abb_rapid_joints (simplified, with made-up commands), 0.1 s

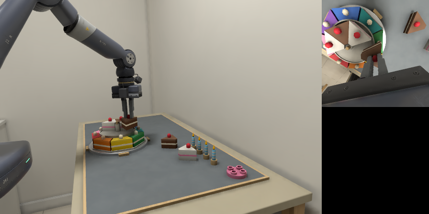R joints -37 47 73 0 60 148, 477 319 153, 0 0 -100, 93 -36 0, 14. Torso joints 548. Base. Camera 484 -577 348, 14 97 -19, 99 -15 -5
MoveAbsJ [-37.3,47.4,72.6,0.1,59.9,148.1], v10, fine, tool0;
g_MoveTo 13.7;
Set_torso [547.8];
Set_base [0.0,0.0,0.0];

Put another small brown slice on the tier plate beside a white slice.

MoveAbsJ [-39.1,47.9,73.1,0.1,59.0,158.3], v150, fine, tool0;
g_MoveTo 9.9;
Set_base [0.0,0.1,0.0];
